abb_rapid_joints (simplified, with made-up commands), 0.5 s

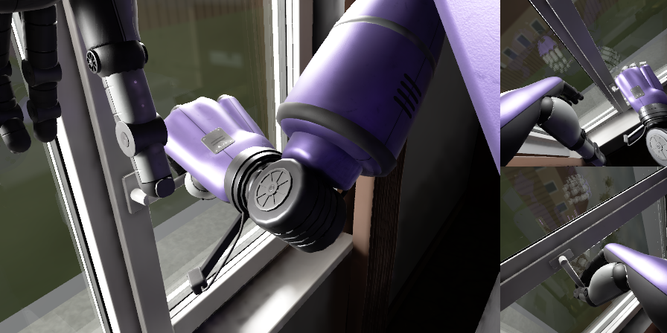R joints 149 13 -128 131 -127 97 -65, 728 -201 1320, 63 -46 -62, 70 1 71, 0, tips 29 61 219, 36 83 217, 7 91 217, -22 89 213, -49 92 191. L joints 143 25 -85 101 104 -98 78, 561 65 1509, 0 0 -100, -100 0 0, 168, tips 26 19 216, 37 -182 218, 7 -183 219, -22 -184 213, -49 -181 180. Torso joints 474. Camera 207 243 1657, 58 -68 -45, -78 -62 -6
T_ROB_R: MoveAbsJ [148.8,12.6,-128.1,130.6,-127.3,96.9,-65.1], v10, fine, tool0;
T_ROB_R: g_MoveTo 0.2;
T_ROB_R: Set_thumb [28.7,60.6,218.8];
T_ROB_R: Set_index [36.5,83.2,216.6];
T_ROB_R: Set_middle [7.0,90.8,217.0];
T_ROB_R: Set_ring [-21.6,88.8,212.9];
T_ROB_R: Set_little [-48.7,92.4,191.3];
T_ROB_L: MoveAbsJ [143.3,24.6,-84.9,101.0,103.9,-98.1,77.9], v10, fine, tool0;
T_ROB_L: g_MoveTo 168.0;
T_ROB_L: Set_thumb [26.4,18.6,216.2];
T_ROB_L: Set_index [36.8,-182.4,218.3];
T_ROB_L: Set_middle [7.0,-183.0,219.2];
T_ROB_L: Set_ring [-21.9,-184.0,212.7];
T_ROB_L: Set_little [-49.0,-180.8,180.0];
Set_torso [474.4];

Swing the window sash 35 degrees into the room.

T_ROB_R: MoveAbsJ [148.9,23.1,-123.2,135.3,-128.7,90.5,-70.4], v100, fine, tool0;
T_ROB_R: g_MoveTo 0.0;
T_ROB_R: Set_thumb [30.6,102.7,202.7];
T_ROB_R: Set_index [34.6,73.0,211.9];
T_ROB_R: Set_middle [7.3,86.8,214.9];
T_ROB_R: Set_ring [-21.6,89.3,212.9];
T_ROB_R: Set_little [-48.6,92.4,191.3];
T_ROB_L: MoveAbsJ [143.2,24.8,-84.9,101.2,103.9,-98.1,78.0], v10, fine, tool0;
